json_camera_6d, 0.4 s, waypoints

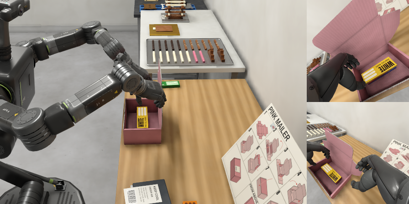R -21 -5 1209, -14 54 83, 93 -22 30, 41, tips 15 19 125, 21 75 125, 4 75 125, -13 76 121, -27 78 109. L -59 -43 1453, -1 87 50, -100 1 -2, 56, tips 15 -11 125, 21 -82 125, 4 -83 126, -12 -83 121, -28 -85 109. Base. Camera 896, 0 -84 -54
{"right": {"position": [-0.021, -0.005, 1.209], "rotation": [-0.342, -0.813, 0.471, 0.929, -0.217, 0.300], "gripper": 0.041, "thumb": [0.015, 0.019, 0.125], "index": [0.021, 0.075, 0.125], "middle": [0.004, 0.075, 0.125], "ring": [-0.013, 0.076, 0.121], "little": [-0.027, 0.078, 0.109]}, "left": {"position": [-0.059, -0.043, 1.453], "rotation": [0.021, 0.502, -0.865, -1.000, 0.005, -0.021], "gripper": 0.056, "thumb": [0.015, -0.011, 0.125], "index": [0.021, -0.082, 0.125], "middle": [0.004, -0.083, 0.126], "ring": [-0.012, -0.083, 0.121], "little": [-0.028, -0.085, 0.109]}, "base": [0.000, 0.000, 0.000]}

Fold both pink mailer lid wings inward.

{"right": {"position": [0.037, -0.008, 1.225], "rotation": [-0.034, -0.941, 0.338, 0.989, 0.018, 0.149], "gripper": 0.042, "thumb": [0.015, 0.018, 0.125], "index": [0.021, 0.075, 0.125], "middle": [0.004, 0.075, 0.125], "ring": [-0.013, 0.077, 0.121], "little": [-0.027, 0.078, 0.109]}, "left": {"position": [-0.043, -0.150, 1.544], "rotation": [0.010, 0.320, -0.947, -1.000, -0.025, -0.019], "gripper": 0.057, "thumb": [0.015, -0.011, 0.125], "index": [0.021, -0.083, 0.125], "middle": [0.004, -0.083, 0.125], "ring": [-0.012, -0.083, 0.121], "little": [-0.028, -0.085, 0.109]}, "base": [0.000, 0.000, 0.000]}
